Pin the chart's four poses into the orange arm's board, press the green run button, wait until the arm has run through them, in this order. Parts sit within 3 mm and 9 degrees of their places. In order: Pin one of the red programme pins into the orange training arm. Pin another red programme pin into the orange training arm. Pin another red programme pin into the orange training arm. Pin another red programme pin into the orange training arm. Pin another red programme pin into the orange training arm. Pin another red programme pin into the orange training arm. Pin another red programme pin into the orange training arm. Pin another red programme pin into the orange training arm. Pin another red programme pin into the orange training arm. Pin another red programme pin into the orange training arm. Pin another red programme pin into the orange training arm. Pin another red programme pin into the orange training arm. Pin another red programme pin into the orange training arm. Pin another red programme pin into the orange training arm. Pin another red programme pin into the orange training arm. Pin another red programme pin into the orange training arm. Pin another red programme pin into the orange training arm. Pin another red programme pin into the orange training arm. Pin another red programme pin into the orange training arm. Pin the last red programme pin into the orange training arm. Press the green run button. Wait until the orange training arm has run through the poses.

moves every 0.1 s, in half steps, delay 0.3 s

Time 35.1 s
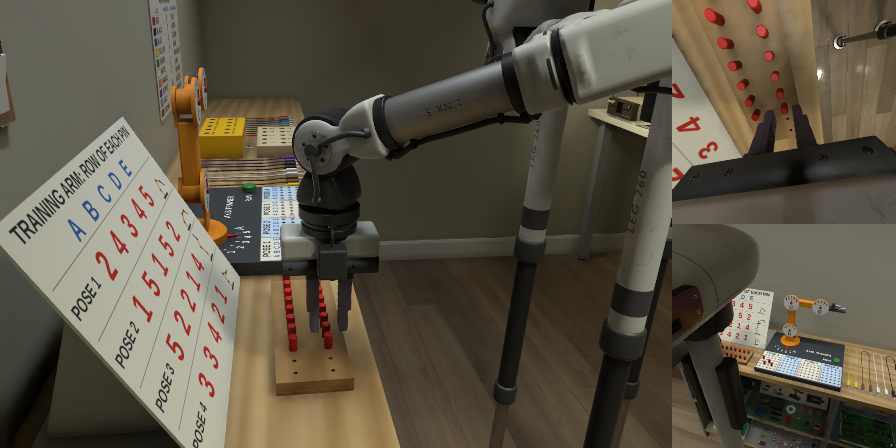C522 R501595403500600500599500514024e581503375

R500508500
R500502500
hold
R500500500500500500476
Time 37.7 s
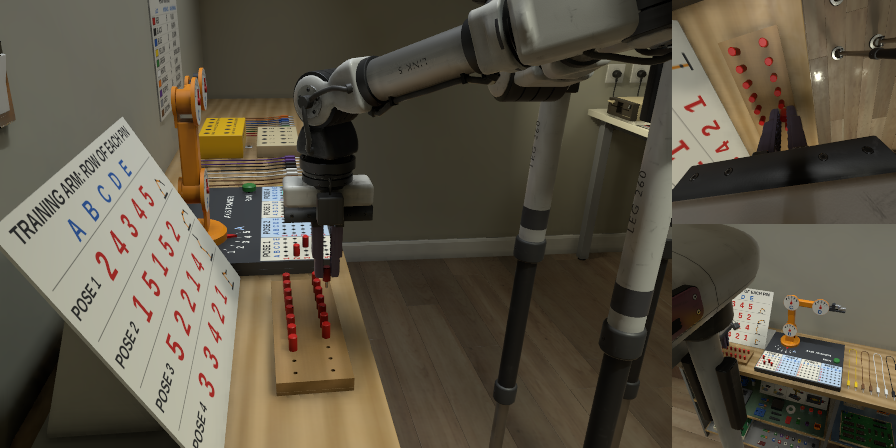C522 R500587425500600499599500513010e572497376

R496500610
R496500610
R496500610
R494500611
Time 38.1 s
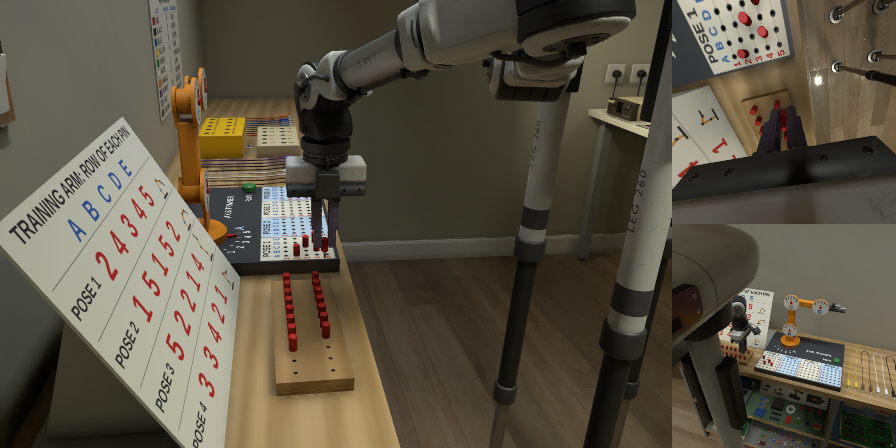C522 R498587449500600500599500514010e551498378

R494502607
R497508586
R500516560
R498528532
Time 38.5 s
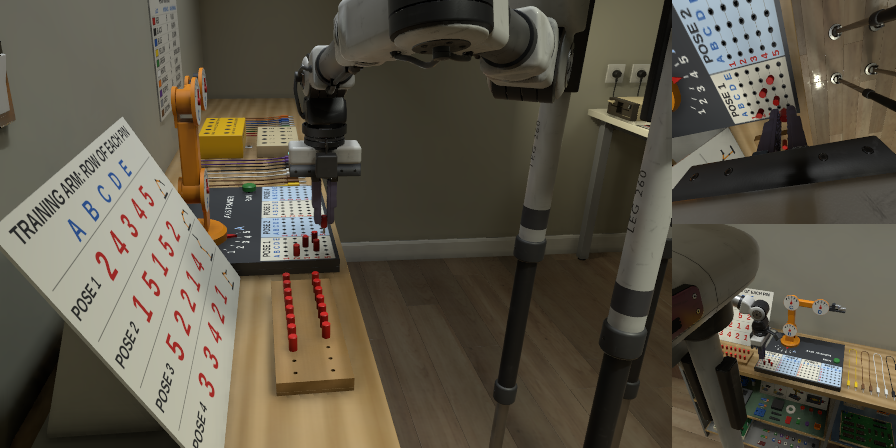C522 R497587472500600500599500514010e526500388

R499536514
R500526504
hold
hold
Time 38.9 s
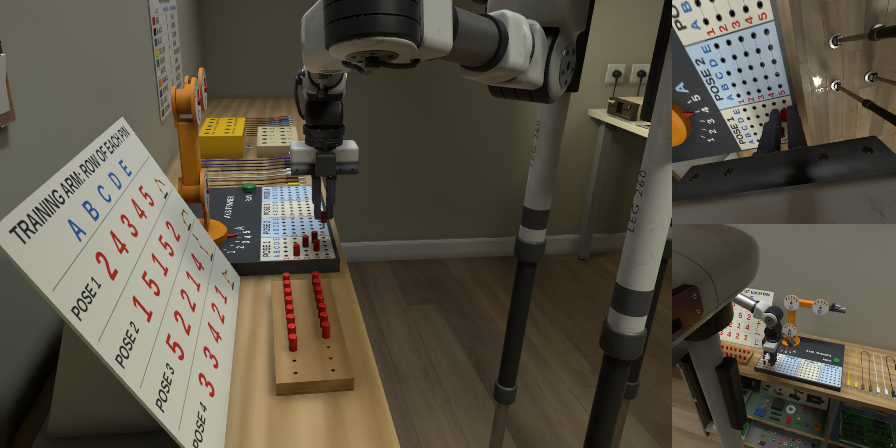C522 R497591484500600500599500514010e511504398

hold
R500502500
R500506500
R500512500
R500516500
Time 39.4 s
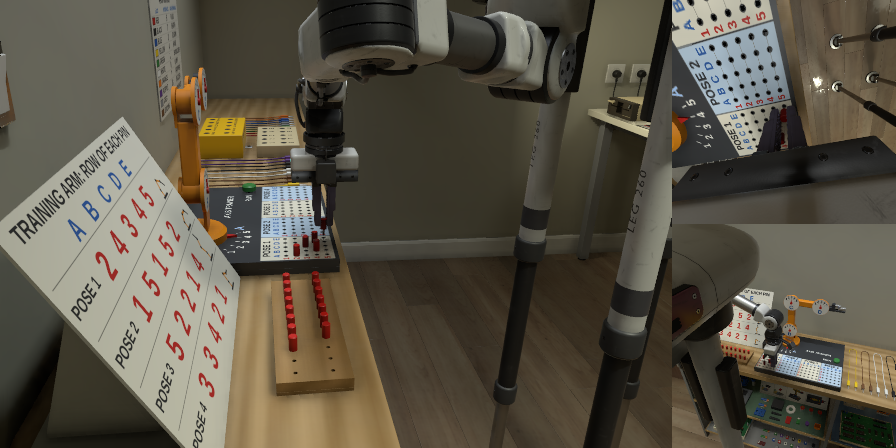C522 R497593484500600500599500514010e510506399

R500518500
R500520500
R500514500
hold
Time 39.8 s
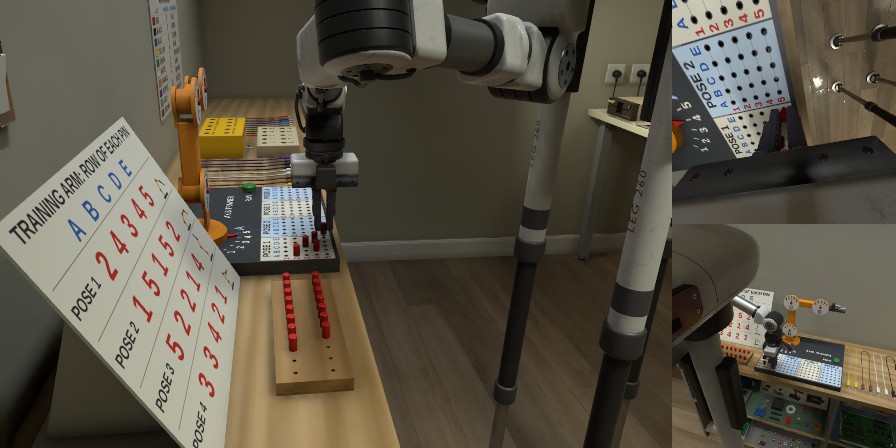C522 R497596484500600500599500514010e509507399

hold
R500504500500500498515
R500504500500500498513
hold
hold
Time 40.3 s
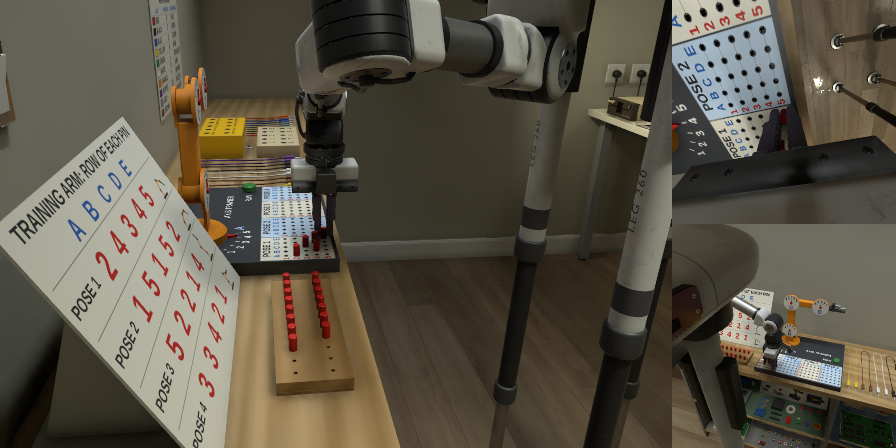C522 R497598484500600500599500514010e509508399

hold
hold
R500488500
R500468500
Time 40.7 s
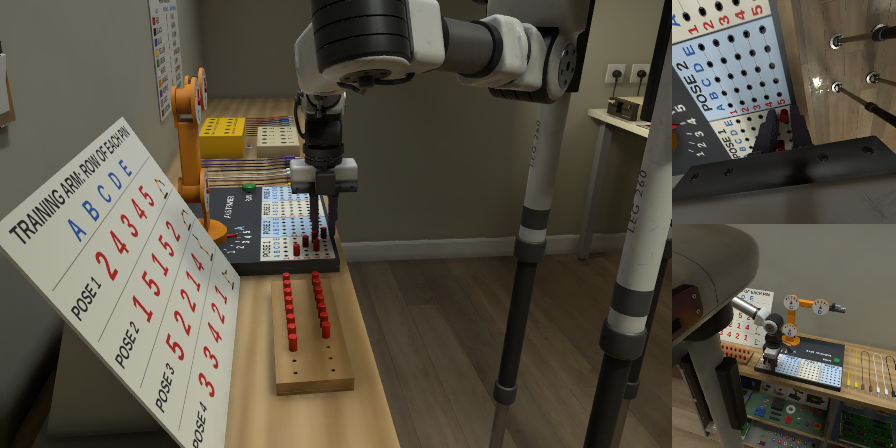C522 R497598484500600500599500514024e508509399

R499460486
R496470462
R492484434
R493494410
